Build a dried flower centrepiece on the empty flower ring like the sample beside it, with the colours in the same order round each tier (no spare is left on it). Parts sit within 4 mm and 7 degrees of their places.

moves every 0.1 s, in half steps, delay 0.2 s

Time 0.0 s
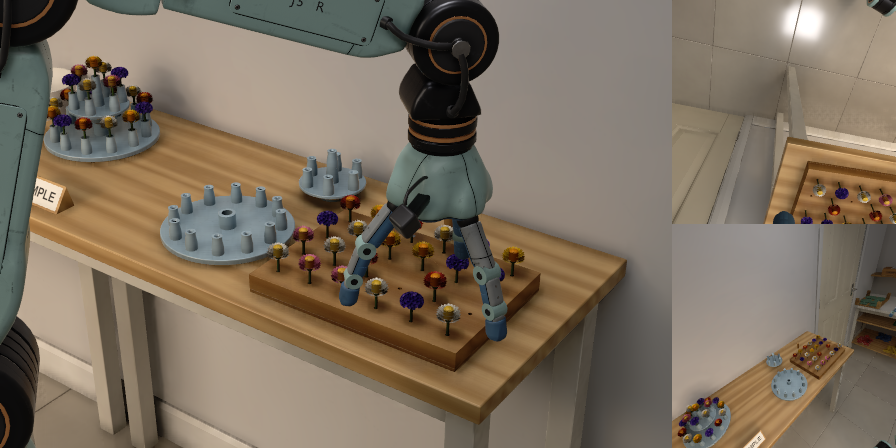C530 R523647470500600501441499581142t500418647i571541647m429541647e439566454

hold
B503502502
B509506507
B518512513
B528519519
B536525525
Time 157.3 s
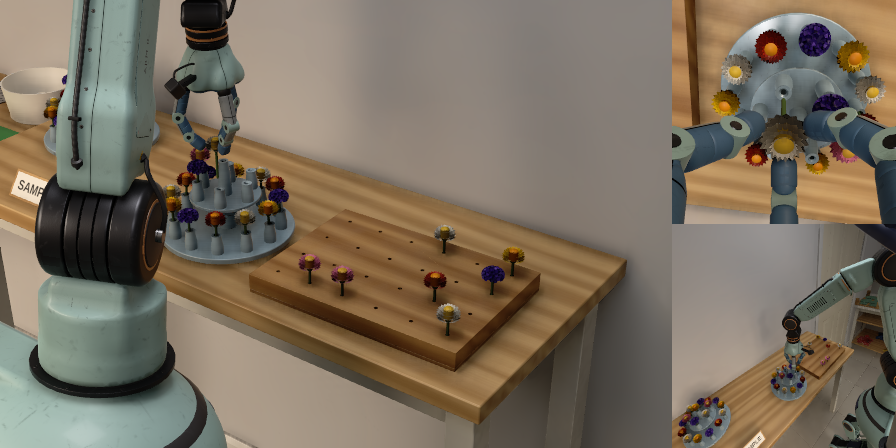C530 R454678621502600502444499583027t500478647i519512647m482510646e445569547

R500520500502500499500
R501522502i494496498m504499499
R500526500t500504499i495496498m503499499
R499528498
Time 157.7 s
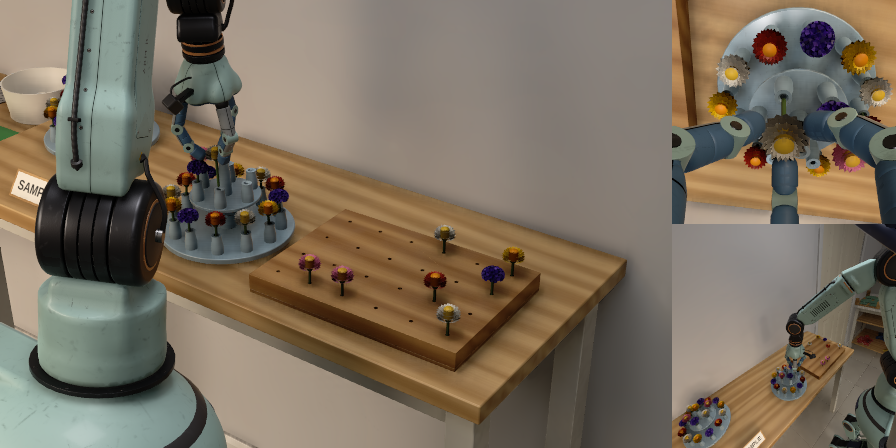C530 R454682621504600506444497583027t500478647i519512647m482511646e445568546

R497526499
R498522501t500503499i496497498m503499499
R498516501t500501500i499499500m501500500
R500508500t500499500i501501500m499501500
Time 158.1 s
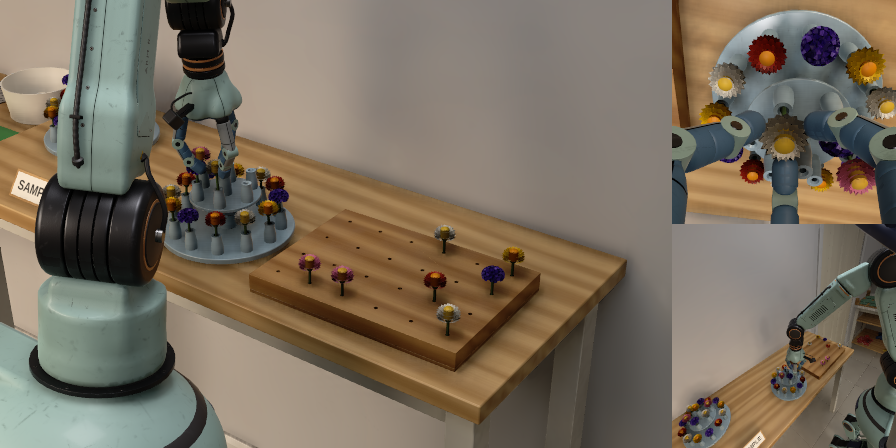C530 R454688621504600506445497583028t500478647i519512647m482511646e446569549

Rt500497500i503502500m497502500
Rt500496500i503502500m497502500
Ri502501500
Rm498501500
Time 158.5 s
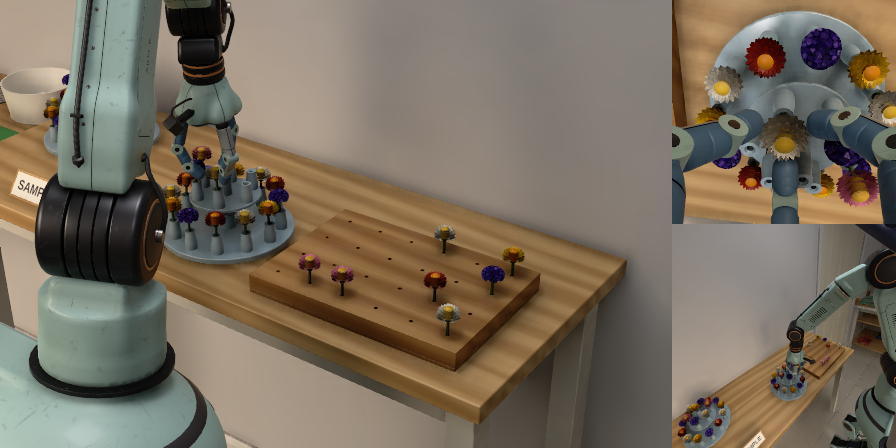C530 R454689621504600506444497583032t500476647i521513647m480512646e446570551

Rm498500500
R500488500t500500499i500499499
R500468500498500501500t500499499i501500499m498501500
R509456488m498501500
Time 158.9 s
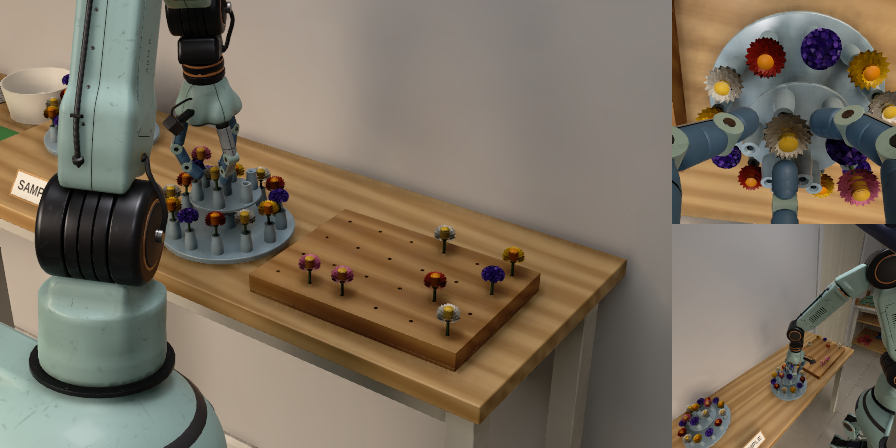C530 R454689621504600506444497583037t500473647i523514647m478513646e446570551

R524454473498502501500t500499500
R544472452497504502500
R561496433497506502500
R570516424497508502500
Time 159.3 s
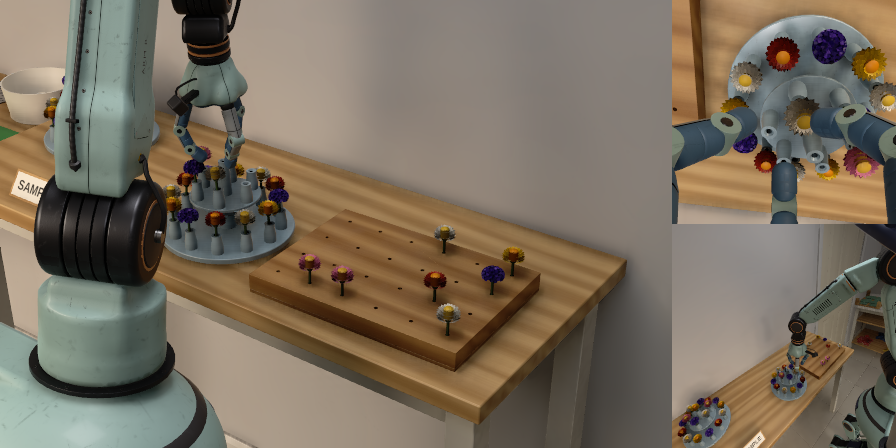C530 R457680617503600505445497584039t500472646i524514646m476514646e445568544

R571526423497510502500
R571530423496510500500
R571532423497508499500
R568534425497508499500
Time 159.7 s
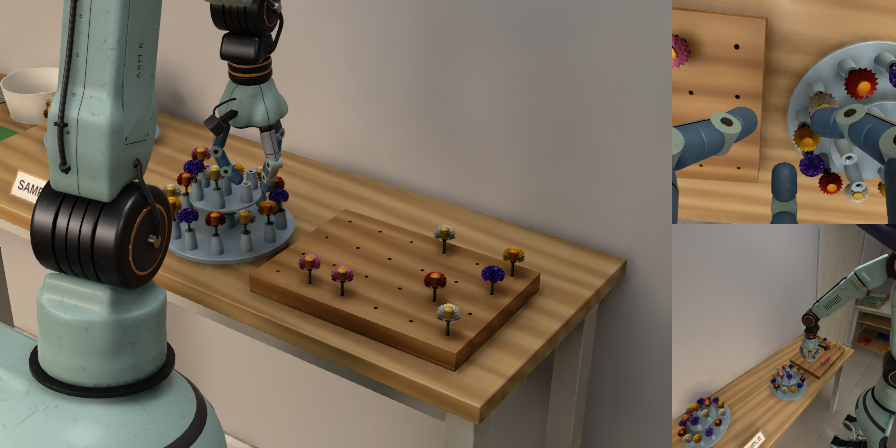C530 R472684601501600503451498587039t500472646i524514646m476514647e446566537

R564538430497508502500
R548538447497506502500
R529536470497504499500
R512526489497502499500
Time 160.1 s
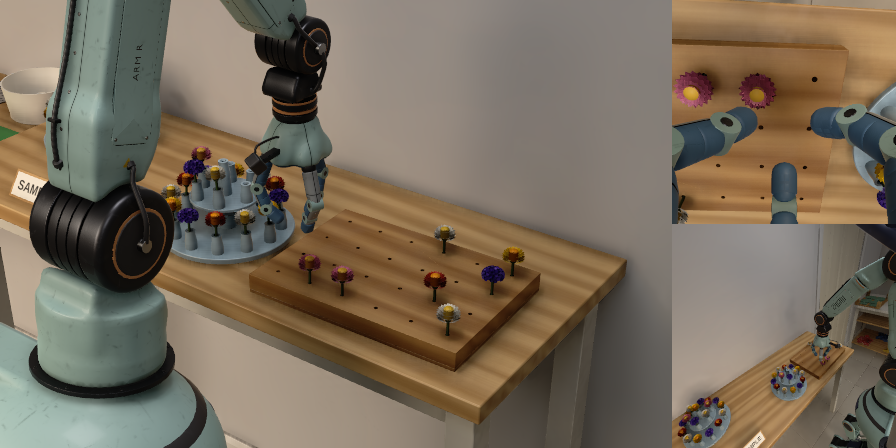C530 R487692585499600502456498590039t500472646i524514646m476514647e449566536

R503512496
R500502500499500498500
hold
hold
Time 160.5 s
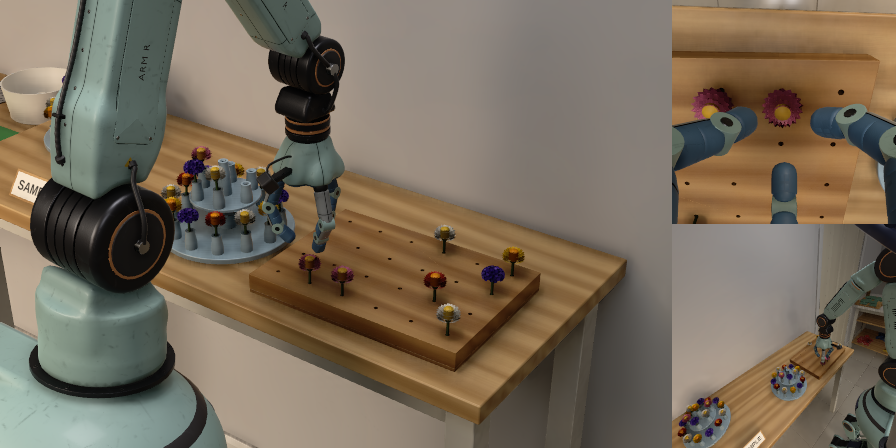C530 R489696583500600500457500590039t500472646i524514646m476514647e453567539

R500510500
R501520497
R501528497
R500532500
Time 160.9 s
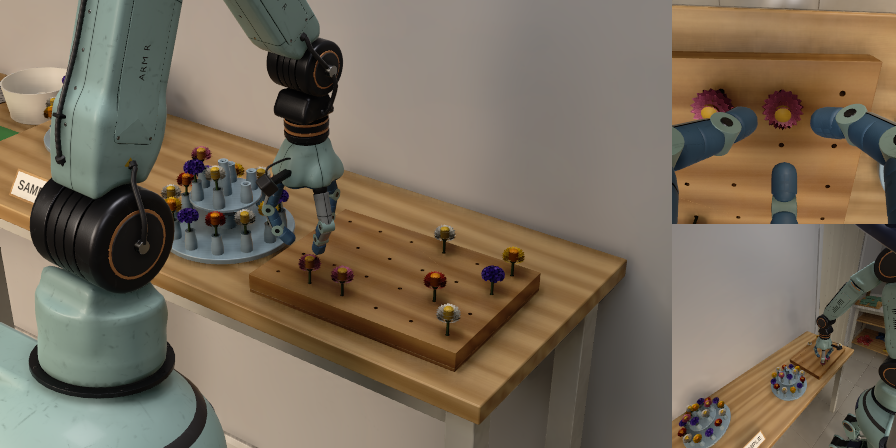C530 R489697583500600500457500590039t500472646i524514646m476514647e453568540

R498530501
R500526500t500505500i497498500m504497500
R500518500
R499510498t500505500i497498500m504498500
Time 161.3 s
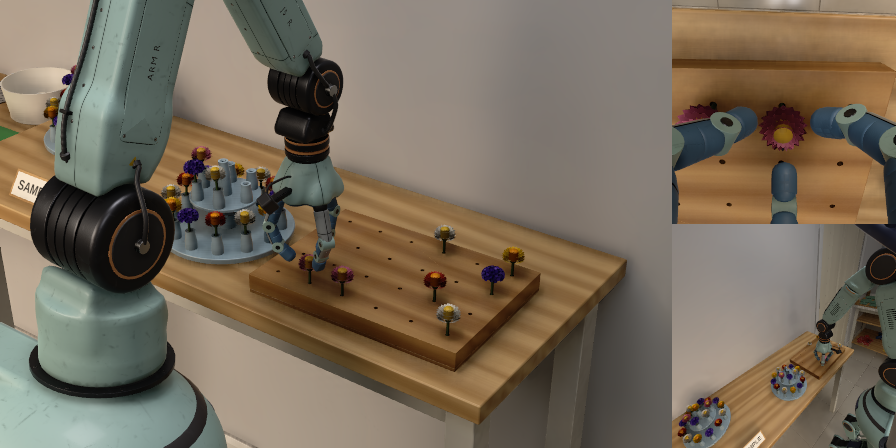C530 R489704583500600500457500590039t500472646i524514646m476514647e457570544

R500504500t500505500i497498500m504498500
Rt500505500i497498500m504498500
Rt500499500i501500500m502499500
Rt500503498i496498498m504498498
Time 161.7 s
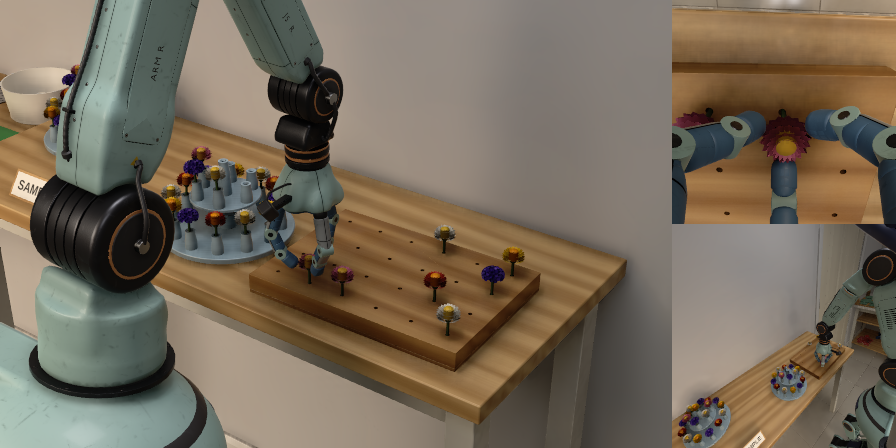C530 R489706582500600500457500590029t500479647i520512646m480511647e458570546

R500498500t500504498i494497498m505497497
R500486500t500505498
R498472501i495497498
R496456505
R493446516
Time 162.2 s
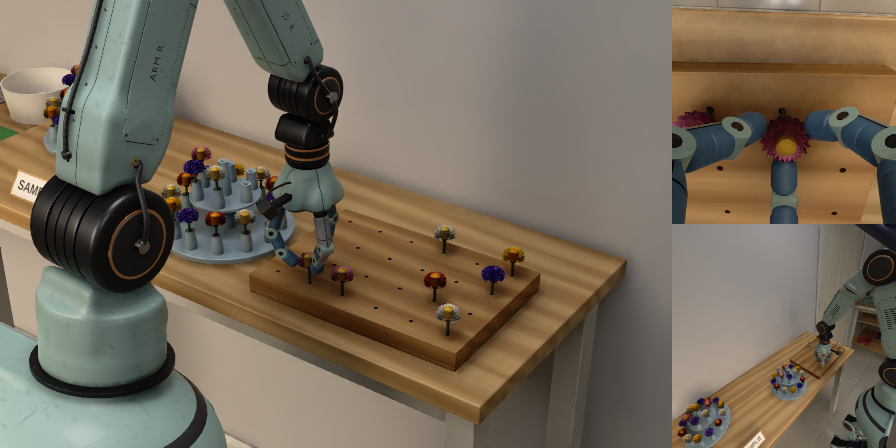C530 R489705582500600500457500590028t500479646i520512646m481511646e457570545

R479446540500502500500
R465450561500506500500
R459452574500508500500
R457456579501508502500
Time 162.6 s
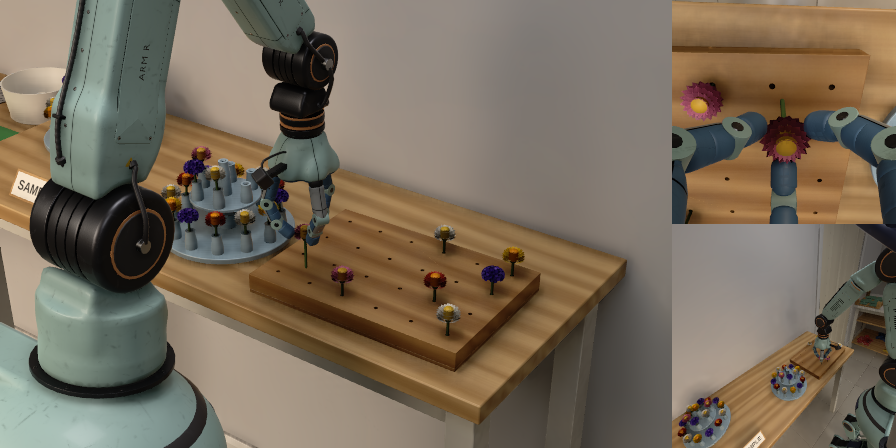C530 R487694586500600500458500591028t500479646i520512646m481511646e452567539

R456458580501506502500
R456460577500506500500
R457458579500508500500
R456460580501508502500
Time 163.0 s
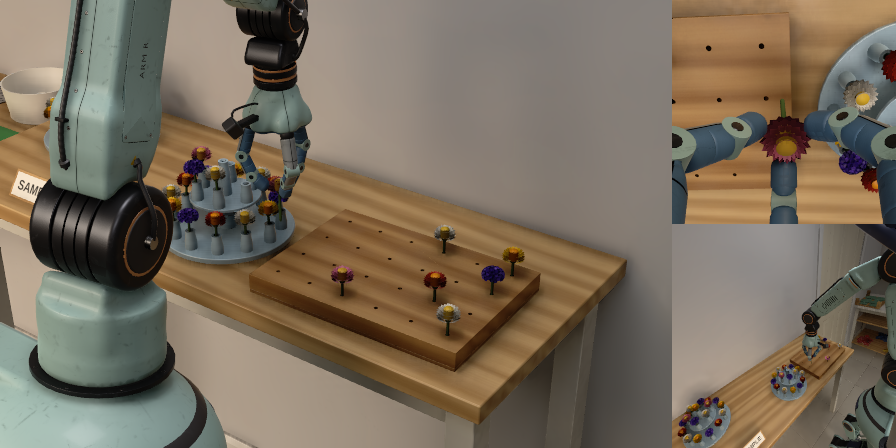C530 R477684603500600500463500593028t500479646i520512646m481511646e449567541

R459468574501506502500
R465478564501506502500
R476498543
R488516523
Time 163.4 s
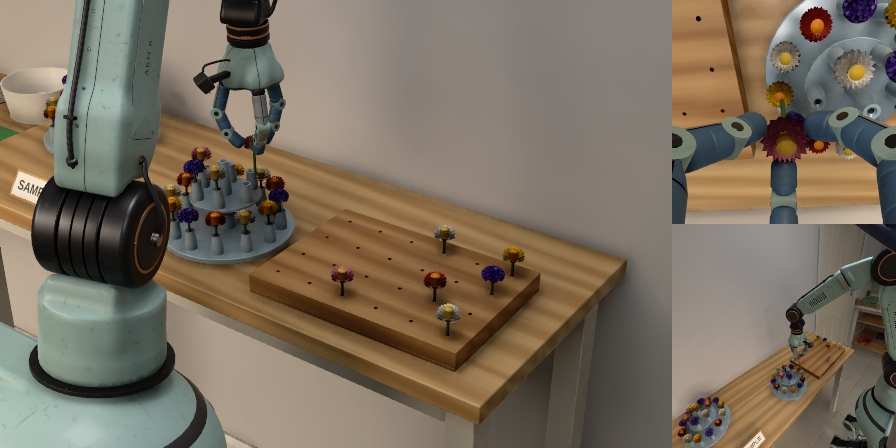C530 R467676620500600499468501595028t500479646i520512646m481511646e448569547

R496514509
Ri496496498
hold
hold
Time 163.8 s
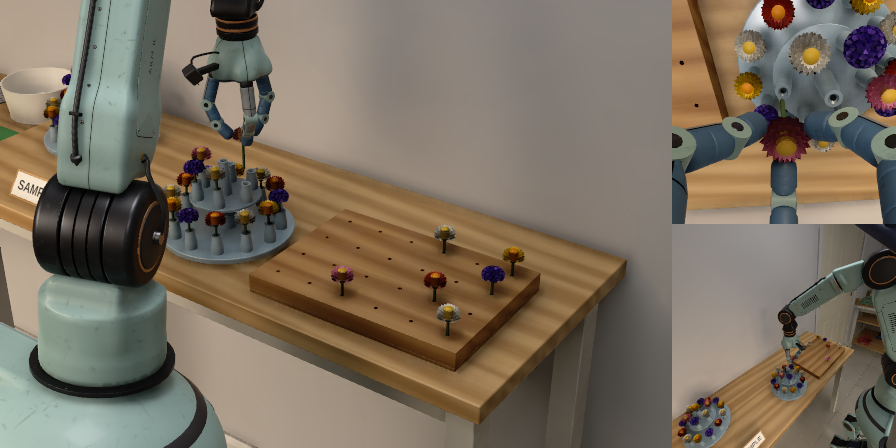C530 R464677626500600499469501595028t500479646i520512646m481511646e448571552

R499506494508500498500
R497512490516500496500
R498514492514500497500
R500518496508500498500
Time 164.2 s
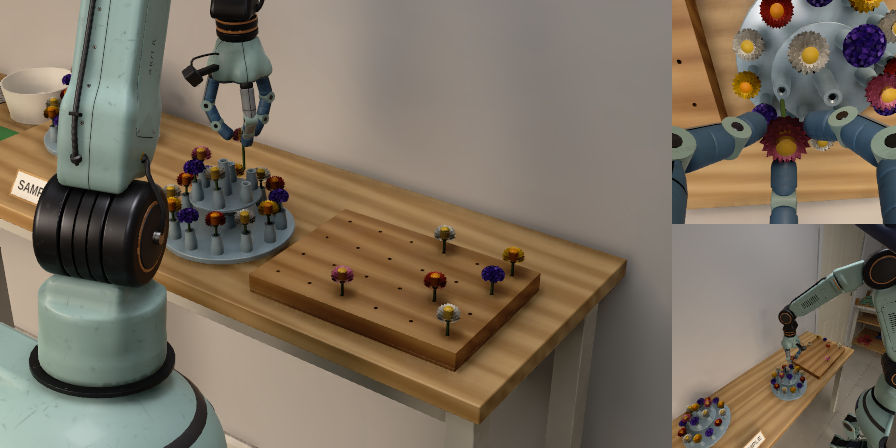C530 R464677626500600502469498595028t500479646i520511646m481511646e448570551

R500522500
R500524500
R500528500
R501530502
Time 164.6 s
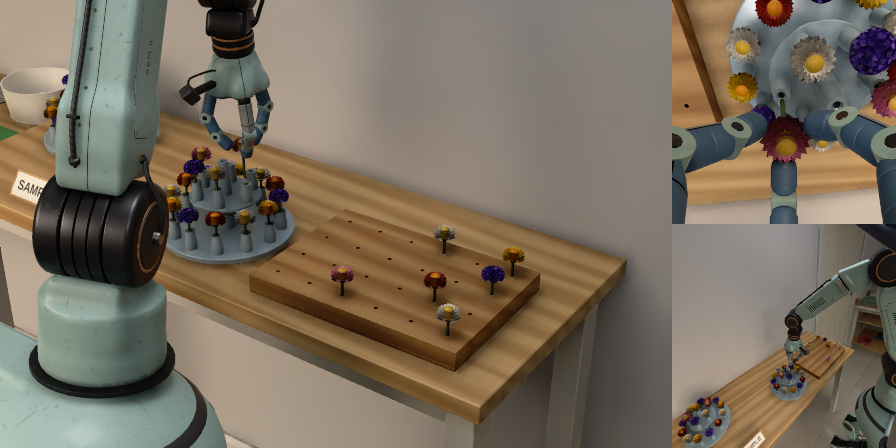C530 R464681625502600509469492595028t500479646i520511646m481511646e448569549

R502528503
R501526502t500503499i496497498m503498499
R501518502t500501500i499499500m501499500
R500508500t500499500i501501500m499501500
